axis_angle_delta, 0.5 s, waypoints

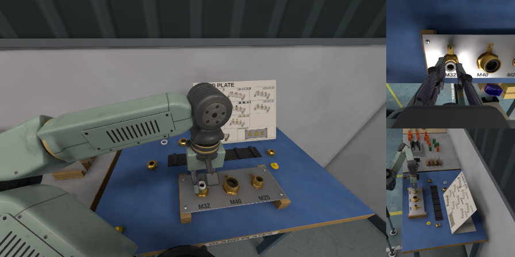R 453 -66 975, 0 0 -100, 0 -100 0, 23. Base. Camera 243 -11 1323, 81 -11 -58, -13 -99 0

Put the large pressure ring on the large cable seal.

position: 0.0 0.0 0.0; rotation: 0.08 -0.02 1.00 0.7; gripper: 4.7
base: 0.0 0.0 0.0
